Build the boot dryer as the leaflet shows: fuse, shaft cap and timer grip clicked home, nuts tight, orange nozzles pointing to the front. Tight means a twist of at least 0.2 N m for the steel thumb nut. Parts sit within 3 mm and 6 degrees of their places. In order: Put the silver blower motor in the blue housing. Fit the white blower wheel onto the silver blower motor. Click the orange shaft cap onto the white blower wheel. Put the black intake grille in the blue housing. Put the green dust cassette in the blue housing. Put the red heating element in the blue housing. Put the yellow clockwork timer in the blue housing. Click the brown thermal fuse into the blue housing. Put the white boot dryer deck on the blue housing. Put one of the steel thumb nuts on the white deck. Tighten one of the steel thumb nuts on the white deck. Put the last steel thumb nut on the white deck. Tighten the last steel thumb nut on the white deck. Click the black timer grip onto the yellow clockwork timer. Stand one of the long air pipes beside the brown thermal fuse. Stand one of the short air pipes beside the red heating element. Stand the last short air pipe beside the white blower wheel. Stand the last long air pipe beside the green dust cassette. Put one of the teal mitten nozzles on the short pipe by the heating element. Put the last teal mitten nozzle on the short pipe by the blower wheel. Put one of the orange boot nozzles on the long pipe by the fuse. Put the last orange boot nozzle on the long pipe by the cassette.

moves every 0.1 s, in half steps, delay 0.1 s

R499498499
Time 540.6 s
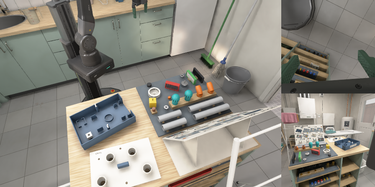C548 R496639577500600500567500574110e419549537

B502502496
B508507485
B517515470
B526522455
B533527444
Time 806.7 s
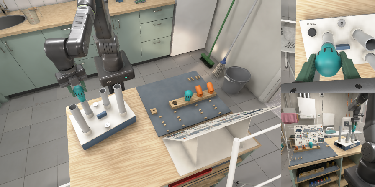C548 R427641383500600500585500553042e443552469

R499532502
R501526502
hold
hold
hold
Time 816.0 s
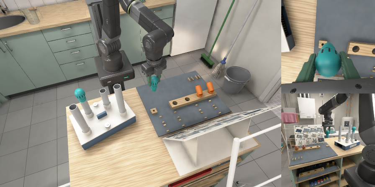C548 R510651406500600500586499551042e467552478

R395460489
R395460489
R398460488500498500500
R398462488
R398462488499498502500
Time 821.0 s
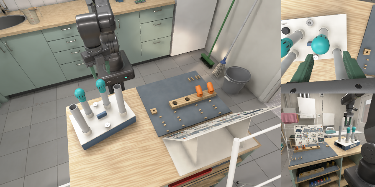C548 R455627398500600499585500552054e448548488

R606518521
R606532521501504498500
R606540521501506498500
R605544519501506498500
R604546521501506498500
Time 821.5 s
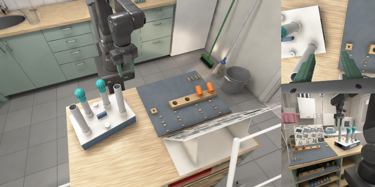C548 R484633404499600500588501548048e453548488

R602544520501506498500
R604544521501504498500
R604544521501504498500
R602546520500506500500
R602544520500506500500
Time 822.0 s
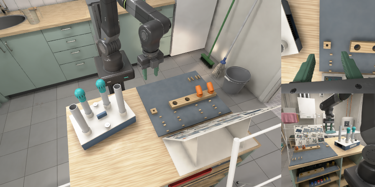C548 R511645409499600500590500544048e464551482

R602544520501504498500
R602544520501504498500
R603544518499506498500
R602544520499506498500
R602542520501506498500
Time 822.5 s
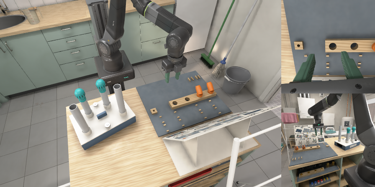C548 R539656414499600500592501539048e481557476

R600542520501506498500
R600542520501504498500
R600542520501504498500
R594540518501504498500
R586536518499504498500
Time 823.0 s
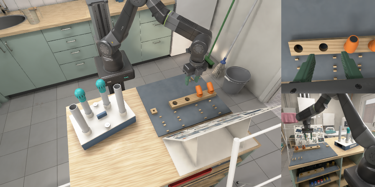C548 R567668419499600500594501535048e501568473

R565526513499504498500
R543518509
R519508505
R505500503
hold
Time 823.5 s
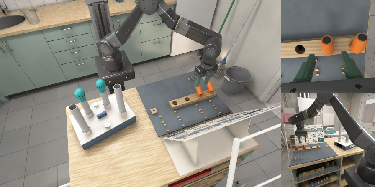C548 R580674422500600500595500533048e512577472

hold
hold
hold
R496498501
R494498500
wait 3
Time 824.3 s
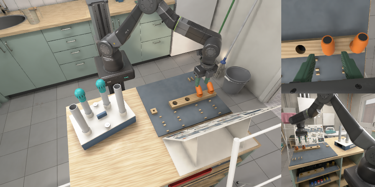C548 R580674422500600500595500533048e512577472

R503516490
R505534481
R504550485
R501552496
R498554501
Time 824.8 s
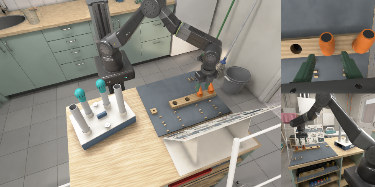C548 R581682419500600500595500533048e515581470

R498550501
R498540501
R496528501
R496514501
hold
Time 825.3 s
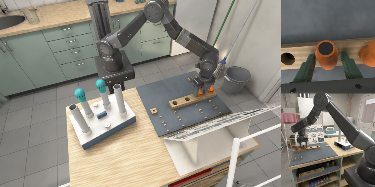C548 R581693419500600500595500533048e518586468

hold
R499498502500500500471
hold
hold
hold
hold
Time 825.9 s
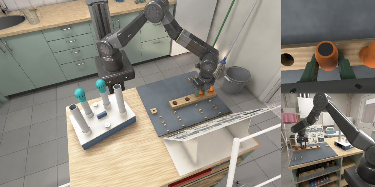C548 R581694419500600500595500533033e519586468

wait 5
R498482499
R498464499
R496456501
R494456500
R485442496
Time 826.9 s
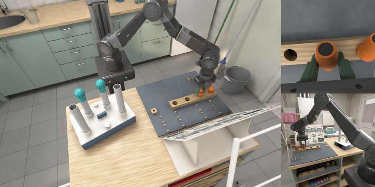C548 R581688419500600500595500533033e517584468

R470428490
R445424480500498500500
R427428473500496500500
R413434467500496500500
R408442466499496502500
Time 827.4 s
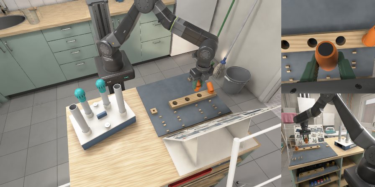C548 R571670414500600500594500534033e506573470

R406448463501496502500
R406452463502496501500
R404452463500496500500
R404452465499496502500
R404452465499496502500
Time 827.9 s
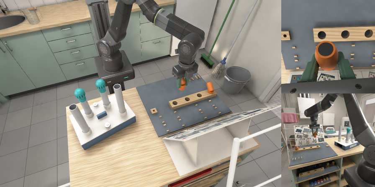C548 R546657404501600500593499538033e489563469

R404454463500496500500
R404454463500496500500
R404452465499496502500
R404452465499496502500
R404454463498496499500
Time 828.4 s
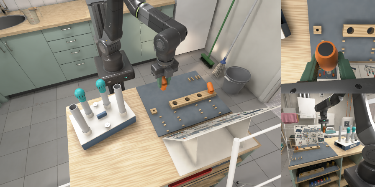C548 R521644394500600501591500541033e475557469

R404454463500496500500
R404452465499496502500
R406452465499496502500
R406452465499496502500
R406454463500494500500
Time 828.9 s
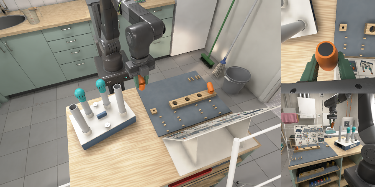C548 R496632384500600500589500545033e464554469

R406454463
R406454465499496502500
R404454465499496502500
R406454465499496502500
R406456463500496500500
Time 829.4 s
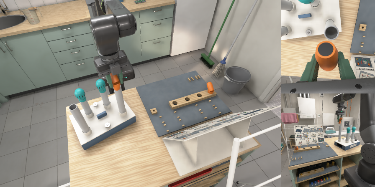C548 R470620374500600500587500549033e457555465

R404460463500496500500
R402470464499496502500
R410492466499496502500
R423514472500496500500
R451530483
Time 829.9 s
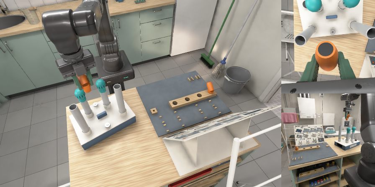C548 R445612363500600501585500552033e450558456

R477532494
R496520501498500501500
R501506502
hold
hold
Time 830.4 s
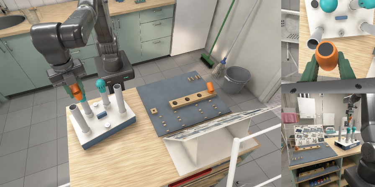C548 R438618361500600500585500553033e447559453

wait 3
R503500505
hold
R503498503
hold
hold
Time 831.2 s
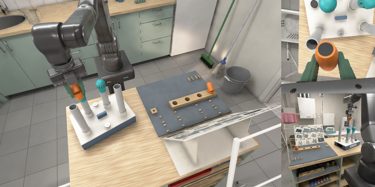C548 R438618361500600500585500553033e447559453

R477510494
R456522487
R453532484
R464530489
R480524497
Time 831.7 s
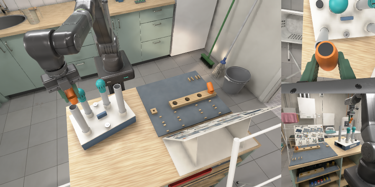C548 R431622358500600500585500553033e445561450

R496516501
R501512504
R501512502
R501506502
hold
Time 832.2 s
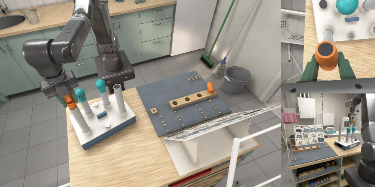C548 R429628357500600500585500553033e444562449

hold
hold
R499518502
R499532502
R501524502
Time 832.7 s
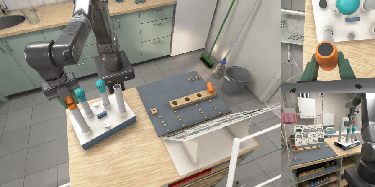C548 R429631357500600500585500553033e444562448

R501506504
hold
hold
R501500502500500500511
hold
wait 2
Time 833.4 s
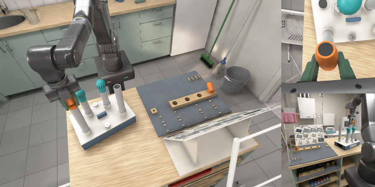C548 R429633357500600500585500553033e444562448

hold
hold
R499496502
hold
hold
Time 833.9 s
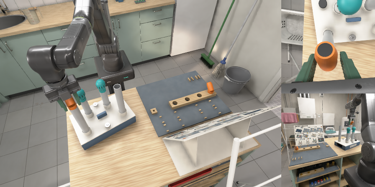C548 R429633357500600500585500553044e444562448

hold
R501456502
R503414503
R507390506
R516398510
R548432523
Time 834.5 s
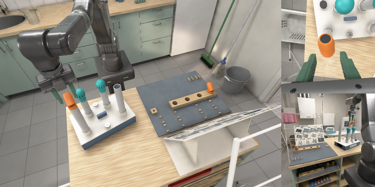C548 R429618357500600500585500553044e444562449

R580472535500502500504
R597506542500504500500
R596528544500504500500
R596538544502504501500
R597538542500504500500
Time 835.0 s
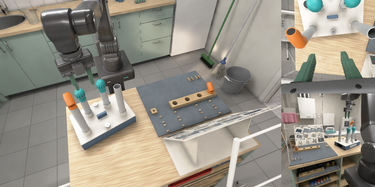C548 R449612365500600500586500551048e451557458

R597538542501504498500
R594538543501504498500
R594538543500504500500
R597538542500504500500
R597536542
